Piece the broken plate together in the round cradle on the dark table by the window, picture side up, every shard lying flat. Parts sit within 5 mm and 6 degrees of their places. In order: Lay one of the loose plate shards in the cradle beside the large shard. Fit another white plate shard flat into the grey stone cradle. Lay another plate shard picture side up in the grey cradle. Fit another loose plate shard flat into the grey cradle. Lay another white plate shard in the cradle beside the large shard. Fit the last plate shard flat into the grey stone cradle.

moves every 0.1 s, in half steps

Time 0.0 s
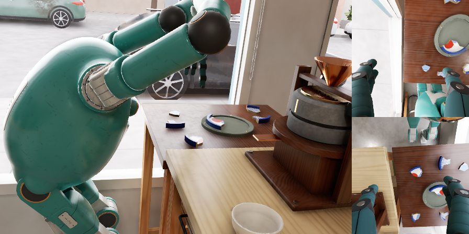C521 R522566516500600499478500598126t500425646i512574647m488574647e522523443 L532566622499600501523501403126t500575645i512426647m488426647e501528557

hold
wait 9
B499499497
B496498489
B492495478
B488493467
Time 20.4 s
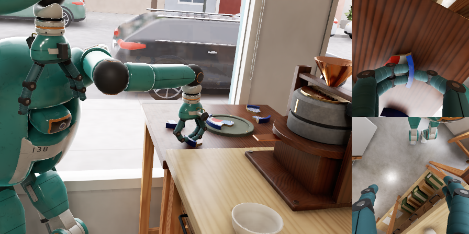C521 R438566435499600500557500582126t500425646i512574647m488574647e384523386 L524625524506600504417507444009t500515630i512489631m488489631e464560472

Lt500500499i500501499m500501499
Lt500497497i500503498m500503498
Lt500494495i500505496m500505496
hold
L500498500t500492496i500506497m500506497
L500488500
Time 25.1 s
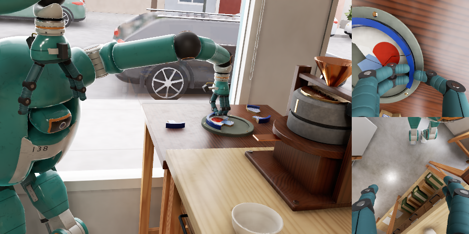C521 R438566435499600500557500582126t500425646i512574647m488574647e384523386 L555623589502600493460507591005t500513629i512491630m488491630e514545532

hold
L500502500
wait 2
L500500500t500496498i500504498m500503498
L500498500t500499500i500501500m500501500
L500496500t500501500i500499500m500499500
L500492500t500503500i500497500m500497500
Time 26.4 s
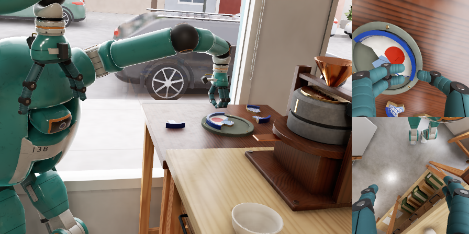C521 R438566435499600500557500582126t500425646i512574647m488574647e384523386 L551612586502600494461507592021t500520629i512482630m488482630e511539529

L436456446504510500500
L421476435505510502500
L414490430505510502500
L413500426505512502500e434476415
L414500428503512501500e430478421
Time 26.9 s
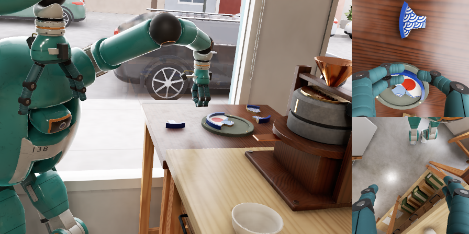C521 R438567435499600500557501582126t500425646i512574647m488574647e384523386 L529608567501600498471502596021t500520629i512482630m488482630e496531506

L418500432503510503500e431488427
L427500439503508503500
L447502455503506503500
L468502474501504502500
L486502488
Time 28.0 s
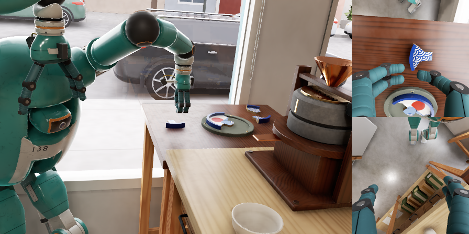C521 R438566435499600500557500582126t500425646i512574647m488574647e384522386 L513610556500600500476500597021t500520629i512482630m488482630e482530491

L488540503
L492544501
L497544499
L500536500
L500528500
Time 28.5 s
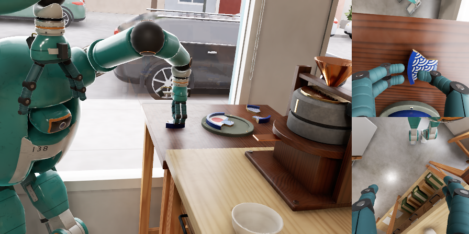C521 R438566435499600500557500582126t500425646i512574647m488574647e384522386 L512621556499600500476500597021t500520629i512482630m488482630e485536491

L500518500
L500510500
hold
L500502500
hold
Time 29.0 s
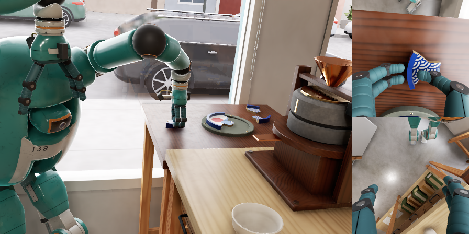C521 R438566435499600500557500582126t500425646i512574647m488574647e384522386 L512625556499600500476500597021t500520629i512482630m488482630e486538491

hold
L500502500t500495500i500504500m500504500
Lt500494500i500505500
L500502500m500505500
Lt500496500i500505500m500505500
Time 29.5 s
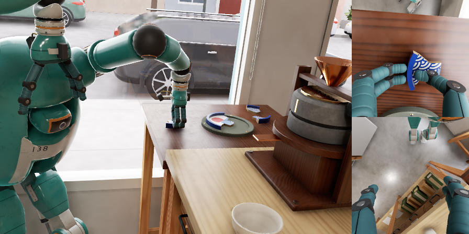C521 R438566435499600500557500582126t500425646i512574647m488574647e384522386 L512625556499600500476500597012t500515629i512486630m488486630e487538491

Li500505500m500504500
Lt500497500i500505500m500505500
Lt500497500i500505500m500505500
Lt500501500i500499500
Lt500500499i500501499m500500499
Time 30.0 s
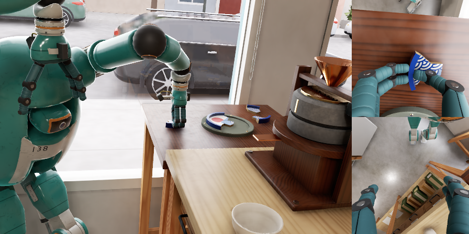C521 R438566435499600500557500582126t500425646i512574647m488574647e384522386 L512625556499600500476500597006t500513630i512490631m488491631e487538491

L500498500t500497497i500503498m500502498
L500490500t500493496i500506497m500504497
L500478500t500492496i500506497e489480500
L503462501502496499500m500505497
L508452503500490500500
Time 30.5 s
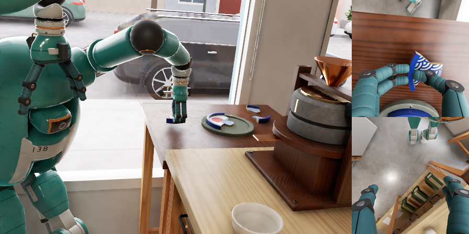C521 R438566435499600500557500582126t500425646i512574647m488574647e384523386 L512619556500600501474499597004t500512629i512491630m488491630e485535491

L521450509500478500500i500506498m500506498
L536454518500462500500i500506497
L551470529502440499500
L565488536502424499500
L576496542502412499500
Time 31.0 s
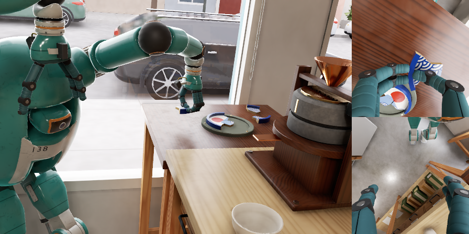C521 R438566435499600500557500582126t500425646i512574647m488574647e384523386 L523611562500600502437498578004t500512629i512491630m488491630e490536495

L584498545503402497500
L586500546502398495500e558540550
L586502546501396493500e554534556
L585500549501396493500
L585500549501396493500
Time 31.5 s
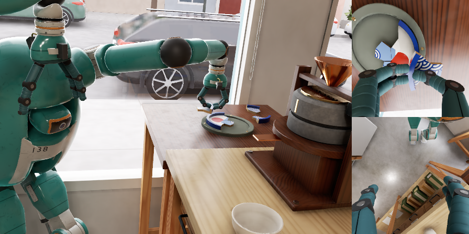C521 R438566435499600500557500582126t500425646i512574647m488574647e384523386 L548611576501600505401501485004t500512629i512491630m488491630e505547509

L585500547501398493500
L584502545501400491500
L576504542501410491500e530524568
L565508536501422493500e524520562
L550516527501440493500e518520549
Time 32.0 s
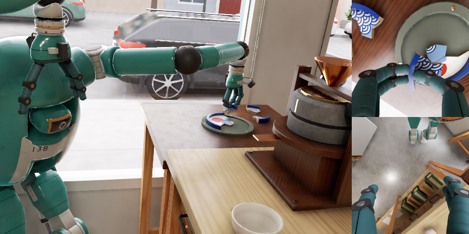C521 R438566435499600500557500582126t500425646i512574647m488574647e384522386 L567612587502600508439507421004t500512629i512491630m488491630e515556527

L536524518500456494500
L522522510500474496500
L509518505501488497500
hold
hold
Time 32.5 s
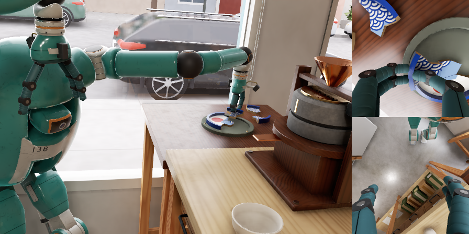C521 R438566435499600500557500582126t500425646i512574647m488574647e384523386 L572617589503600509458509409004t500512629i512491630m488491630e517560532

hold
L498500501500498500500
L497502503499494498500
L495504504499494498500
L496504502
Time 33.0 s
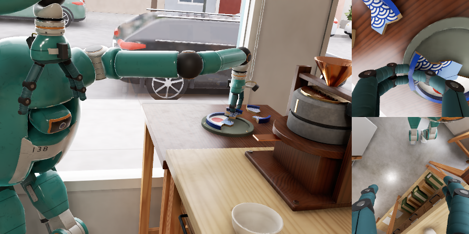C521 R438566435499600500557500582126t500425646i512574647m488574647e384523386 L571617590504600509461509408004t500512629i512491630m488491630e517560531

L500506500
L500508500
L500510500
L500510500t500494497m500506496
L500508500
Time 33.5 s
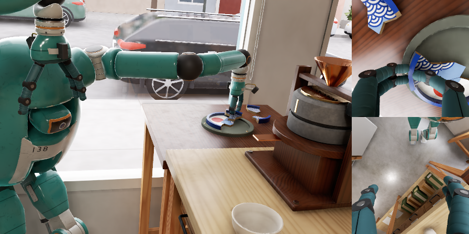C521 R438566435499600500557500582126t500425646i512574647m488574647e384523386 L572620590504600509461509408004t500512629i512491630m488491630e517562531

L500508500
L499508498
L500506496498504501500
L500504496500506500500
L501502497500504500500
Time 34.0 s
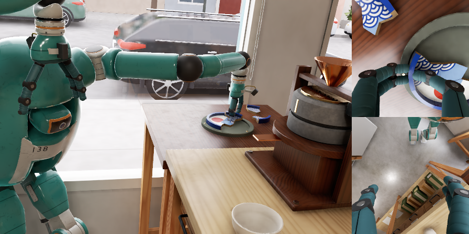C521 R438566435499600500557500582126t500425646i512574647m488574647e384523386 L572621589504600508459509409004t500512629i512491630m488491630e517563531

L501504497496504502500
L500506500493502503500
L500508504491496504500
L496506506492492506500
L494504507493490505500
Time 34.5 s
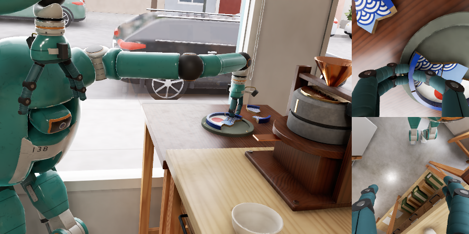C521 R438566435499600500557500582126t500425646i512574647m488574647e384523386 L571623590500600502461502408004t500512629i512491630m488491630e518563535

L495504504494492502500
L498504501
hold
L500500500
hold
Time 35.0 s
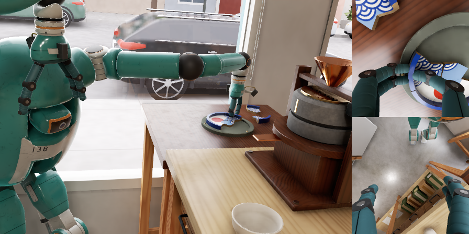C521 R438566435499600500557500582126t500425646i512574647m488574647e384523386 L571623590500600500464500407004t500512629i512491630m488491630e518563537

hold
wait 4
Lt500497499i500503499m500503499
L500498500t500501500i500500501m500499500
L500496500t500502500i500498500m500498500
L500490500t500503500i500497500m500497500
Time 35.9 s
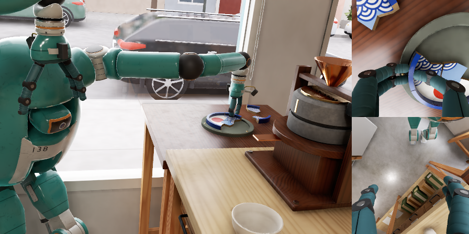C521 R438566435499600500557500582126t500425646i512574647m488574647e384523386 L571622590500600500464500407007t500514630i512490631m488489630e518563537

L500468500t500504499i500496499m500496499
L500444500t500506500i500492500m500493500
L500434500
L500438500
L500462500
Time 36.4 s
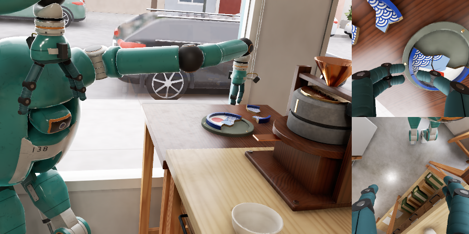C521 R438566435499600500557500582126t500425646i512574647m488574647e384523386 L571608590500600500464500407020t500520629i512482631m488483630e517556538

L500486500m500499500
hold
hold
hold
B502503500
B506509499
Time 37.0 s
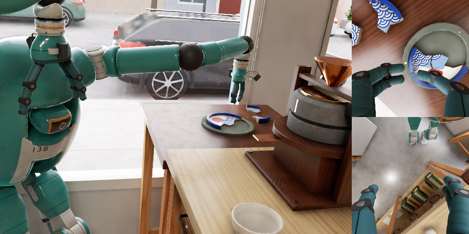C521 R439566435500600500557500582126t500425646i512574647m488574647e385523386 L571607590500600500464500407021t500520629i512482631m488482630e518555538

B511516498
B515522498
B518527498
L500502500 B521531497
B522534497
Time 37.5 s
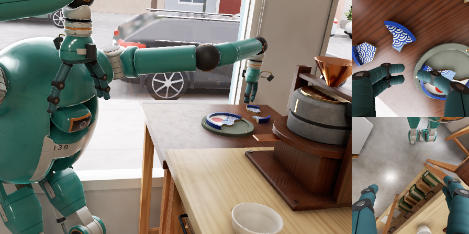C521 R452566440499600500557500582126t500425646i512574647m488574647e397523392 L585607594500600500463500407021t500520629i512482631m488482630e532556542

B523534497
B523534497
B522533497
B520530497
B517525498
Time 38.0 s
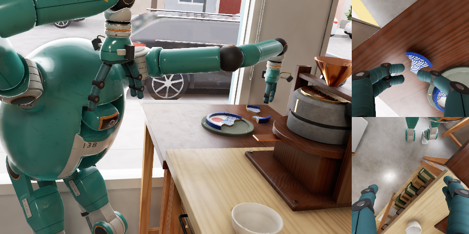C521 R473566448499600500558501581126t500425646i512574647m488574647e416523400 L608608600499600500462500408021t500520629i512482631m488482630e552556548

B514520498
B510515499
B505508499
hold
hold
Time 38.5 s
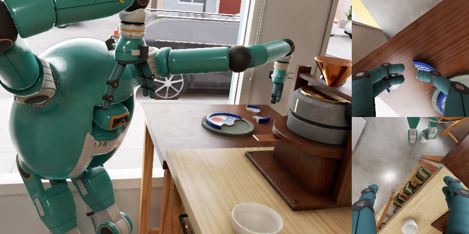C521 R479566450499600500559501581126t500425646i512574647m488574647e423523402 L614608602499600500461500408021t500520629i512482631m488482630e560556551

hold
hold
hold
hold
hold
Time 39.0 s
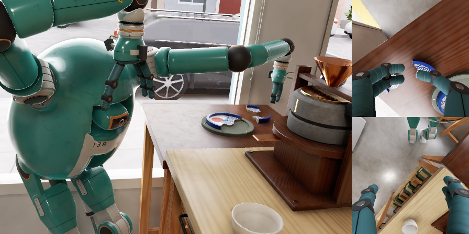C521 R478566450499600500559500581126t500425646i512574647m488574647e423523402 L614608602500600500461500408021t500520629i512482631m488482630e560556551

L493500509
L488500522500498500500
L479500543500496500500
L469500561500494500500
L464500569500494500500
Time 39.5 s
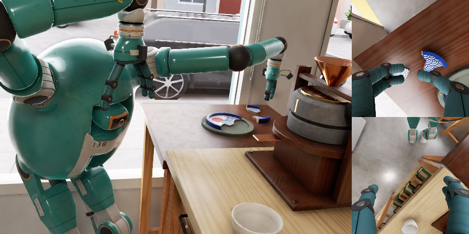C521 R478566450499600500559500581126t500425646i512574647m488574647e423523402 L610608610500600500464500407021t500520629i512482631m488482630e560556554

L462498570500494500500e503494538
L462498570500494500500e501494539
L466500564501496497500e502492536
L473500550502496499500
L484500530
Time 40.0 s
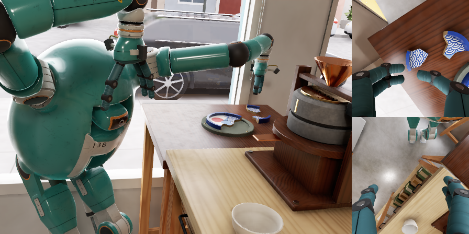C521 R478566450499600500559500581126t500425646i512574647m488574647e423523402 L600607628500600500469500405021t500520629i512482631m488482630e560554564

L493500514
L499500503500500500500
L500500500
hold
L500502500
L504516500
L508532499
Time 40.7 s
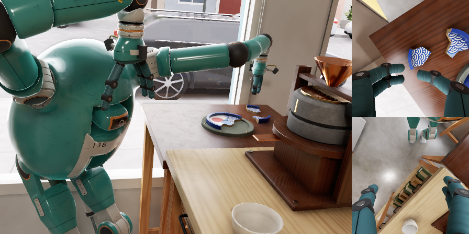C521 R478566450499600500559500581126t500425646i512574647m488574647e423523402 L599608629500600500469500405021t500520629i512482631m488482630e561555565

L510540498
L510542498500498500500
L506544500
L502546499
L500538500
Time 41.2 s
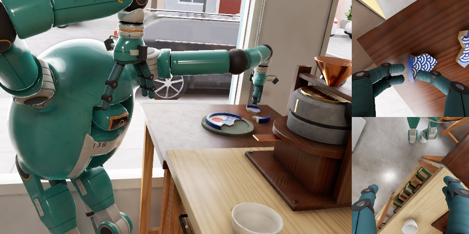C521 R478566450499600500559500581126t500425646i512574647m488574647e423523402 L602619629500600500470500405021t500520629i512482631m488482630e562562565

L500528500
L500518500
L498510501
L500504500
hold
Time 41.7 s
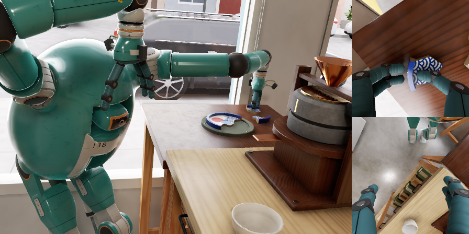C521 R478566450499600500559500581126t500425646i512574647m488574647e423523402 L601625629500600500470500405021t500520629i512482631m488482630e562564565

hold
hold
L500500500501500502500t500494500i500505500m500505500
hold
Li500505500
L500500500500502500500t500496500i500505500m500505500
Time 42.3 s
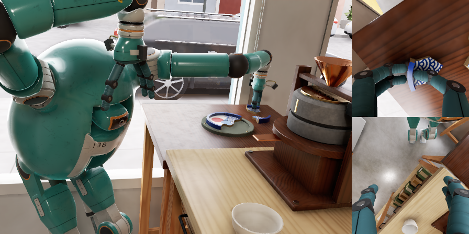C521 R478566450499600500559500581126t500425646i512574647m488574647e423523402 L602625629499600501470500405012t500515629i512486631m488486630e562565565

Li500505500m500505500
Lt500497500i500505500
Lt500496500i500505500m500505500
Lt500500499i500501499m500501500
Lt500498498i500502498m500502499
L500500500t500495496i500504497m500504497
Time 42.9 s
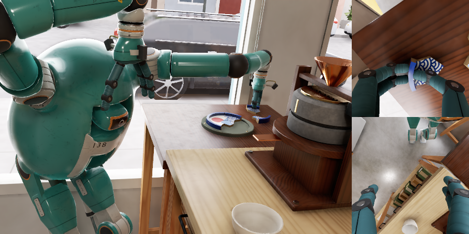C521 R478566450499600500559500581126t500425646i512574647m488574647e423523402 L602625629499600500469500405006t500513630i512490631m488490631e562565565

L500490500t500493495i500506496m500505496
L500476500m500505497e498482501
L498462494500502500500t500493496i500506497m500506497e498474496
L496452484500508500500e498472484
L487450458499522498500e495470452
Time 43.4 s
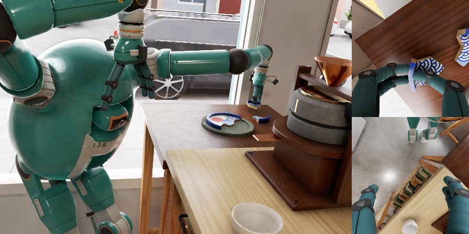C521 R478567450499600500559500581126t500425646i512574647m488574647e423523402 L601619628499600500467500405004t500512629i512491630m488491630e561560564

L479454433501538497500e488462420
L470470406503552497500
L463484390503560497500
L460496382503562497500
L461498384505564496500e450484380
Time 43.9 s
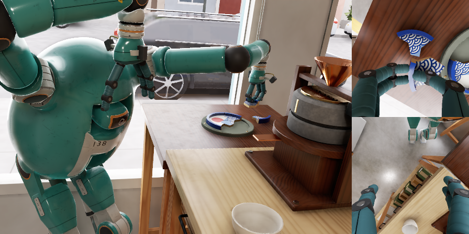C521 R478567450499600500559501581126t500425646i512574647m488574647e423522402 L593611602504600502427504432004t500512629i512491630m488491630e555554535

L459504385506564498500e443488389
L460508389504560498500e439496400
L468516407504550498500e443500420
L476522432504538498500
L486522460500524500500
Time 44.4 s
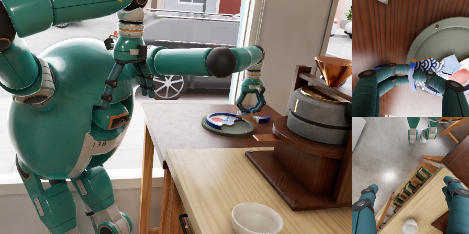C521 R478566450499600500559500581126t500425646i512574647m488574647e423522402 L584613577508600503404508472004t500512629i512491630m488491630e539552510

L495520483499510503500
L500510496
hold
L500500500500500500500
hold
hold
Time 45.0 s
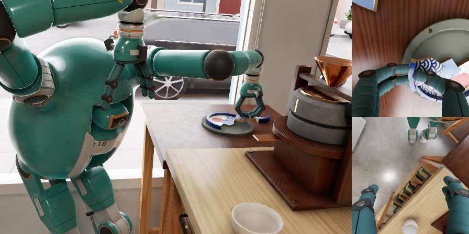C521 R478566450499600500559500581126t500425646i512574647m488574647e423522402 L583617574507600503402508480004t500512629i512491630m488491630e539554509

L498500505501498497500
L498500510504496494500
L499502507
L501506502
L500510500
